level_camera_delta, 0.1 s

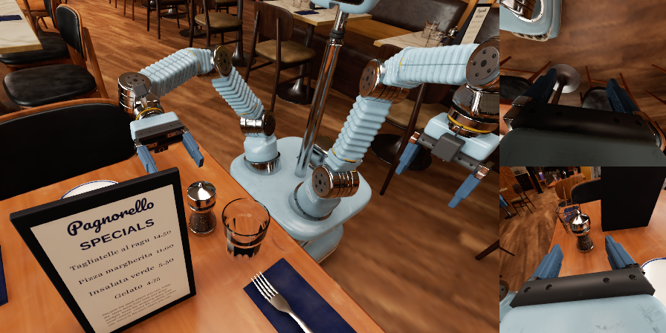R -111 365 417, 56 26 -79, -81 0 -58, 80. L 367 337 384, 0 100 0, 61 0 -80, 94. Camera 454, 5 65 76, 100 -8 0

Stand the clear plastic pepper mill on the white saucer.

R517515480500500500500 L500500500
